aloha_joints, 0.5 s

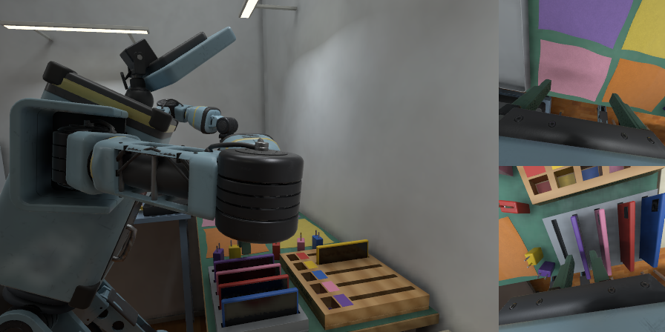R joints 109 46 -87 136 -96 92 -91, 347 -165 905, 0 0 -100, 1 -100 0, 30. L joints 5 115 20 125 108 -74 42, 387 373 984, 0 0 -100, 0 -100 0, 110. Torso joints 405. Base. Camera 242 -774 1176, 20 97 -13, 98 -20 -3
[0.092, 2.009, 0.348, 2.181, 1.878, -1.294, 0.725, 1.00, 1.903, 0.810, -1.517, 2.372, -1.672, 1.603, -1.595, 0.27, 0.405, 0.000, 0.000, 0.000]

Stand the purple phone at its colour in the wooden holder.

[0.092, 2.009, 0.348, 2.181, 1.877, -1.294, 0.725, 1.00, 1.807, 0.808, -1.584, 2.353, -1.812, 1.553, -1.607, 0.27, 0.405, 0.000, 0.000, 0.000]
